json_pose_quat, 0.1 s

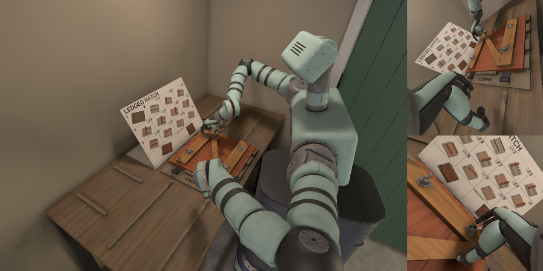R 476 -132 66, 0 0 -100, 97 -24 0, 48, tips 13 -1 103, 12 81 104, 6 36 62. L 394 253 122, 0 0 -100, -64 77 0, 27, tips 13 -12 91, 13 -67 91, 6 -37 62. Base. Camera 250 709 713, 23 -76 -60, -95 -30 1
{"right": {"position": [0.476, -0.132, 0.066], "rotation": [0.002, 0.788, 0.615, -0.001], "gripper": 0.048, "thumb": [0.013, -0.001, 0.103], "index": [0.012, 0.081, 0.104], "middle": [0.006, 0.036, 0.062]}, "left": {"position": [0.394, 0.253, 0.122], "rotation": [0.000, 0.339, -0.941, 0.000], "gripper": 0.027, "thumb": [0.013, -0.012, 0.091], "index": [0.013, -0.067, 0.091], "middle": [0.006, -0.037, 0.062]}, "base": [0.000, 0.000, 0.000]}

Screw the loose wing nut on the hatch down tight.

{"right": {"position": [0.471, -0.130, 0.066], "gripper": 0.051, "thumb": [0.013, -0.004, 0.104], "index": [0.013, 0.083, 0.105], "middle": [0.006, 0.037, 0.062]}, "left": {"position": [0.394, 0.252, 0.122], "thumb": [0.014, -0.012, 0.091], "middle": [0.006, -0.037, 0.063]}}
